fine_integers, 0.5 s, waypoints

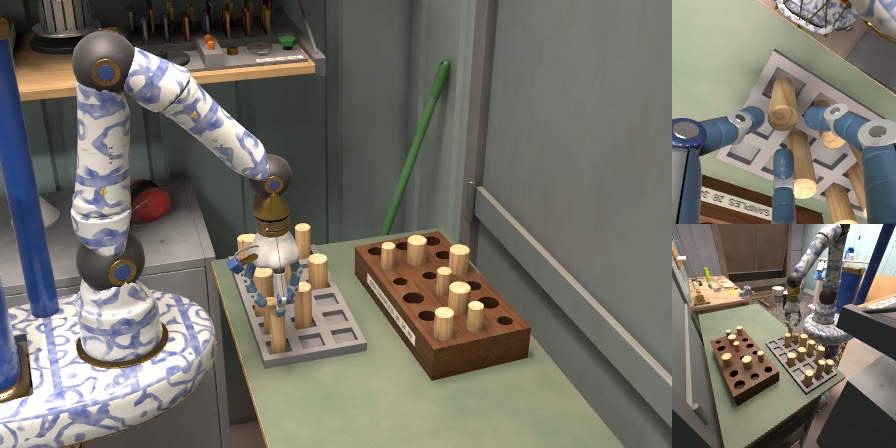R 336 -35 119, 0 -1 -100, 8 100 -1, 37, tips 0 -26 146, 23 14 146, -23 13 146. Base. Camera -35 -1300 989, 32 82 -48, 93 -36 0
33639,-3464,11911,1188,31346,-118,3662,0,-2620,14632,2273,1359,14643,-2289,1283,14639,0,0,0

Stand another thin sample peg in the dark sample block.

33586,-3594,9535,1325,31451,-52,3125,0,-2320,14632,1973,1109,14643,-1989,1133,14639,-4,1,1
